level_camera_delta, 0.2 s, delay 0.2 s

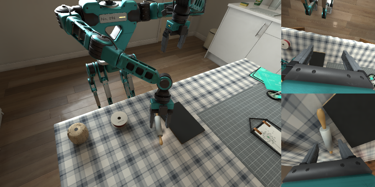R 127 539 312, 2 90 -43, 100 0 4, 64. L 181 313 621, 0 100 0, 88 0 47, 94. Camera 574, 6 73 68, 100 -8 0

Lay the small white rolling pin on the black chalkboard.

R500513500500500500500 L500500500
